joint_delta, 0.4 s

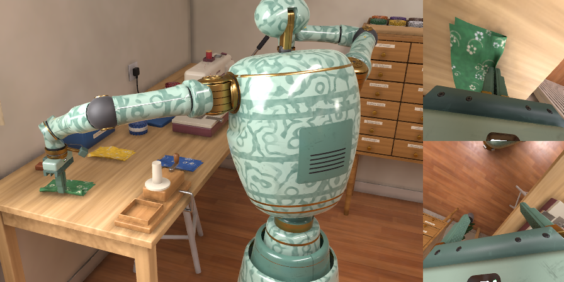R joints 120 52 -96 116 -114 112 -153, 464 -227 229, 0 0 -100, 1 100 0, 110. L joints 94 92 -107 74 119 -76 56, 351 673 21, -1 0 -100, -82 58 1, 2. Torso joints 224. Base. Camera -1081 774 804, 83 -37 -41, -41 -91 0

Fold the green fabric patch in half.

L500502501500500498500517 B500500500
